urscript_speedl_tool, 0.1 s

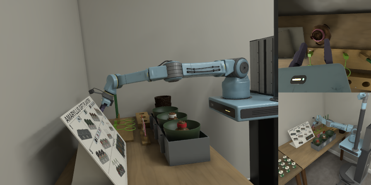R -245 219 1025, -52 84 -14, -26 0 97, 50. Base. Camera 369, -1 12 99, 100 9 0

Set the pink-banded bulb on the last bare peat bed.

speedl(in_tool([-0.004, -0.009, 0.106, 0.00, 0.00, 0.00]), a=5)
rq_move(79)
set_base([0.000, 0.000, 0.00])
